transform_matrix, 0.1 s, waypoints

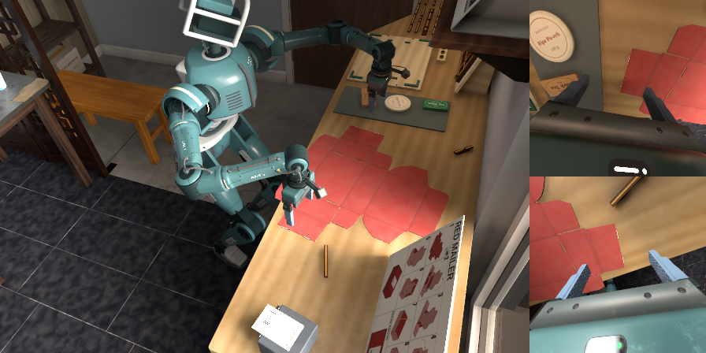R 522 -296 135, 1 0 -100, 0 -100 0, 104. L 520 287 132, -1 0 -100, 0 -100 0, 96. Base. Camera 955 -978 1145, -43 53 -73, 83 54 -10
right matrix: 1.000 0.001 0.008 0.522 0.002 -1.000 -0.002 -0.296 0.008 0.002 -1.000 0.135; gripper: 0.104
left matrix: 1.000 -0.005 -0.008 0.520 -0.005 -1.000 -0.002 0.287 -0.008 0.002 -1.000 0.132; gripper: 0.096
base: 0.000 0.000 0.000

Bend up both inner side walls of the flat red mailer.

right matrix: 1.000 0.001 0.007 0.509 0.001 -1.000 0.000 -0.307 0.007 0.000 -1.000 0.089; gripper: 0.051
left matrix: 1.000 -0.004 -0.010 0.507 -0.004 -1.000 -0.008 0.278 -0.010 0.008 -1.000 0.088; gripper: 0.042
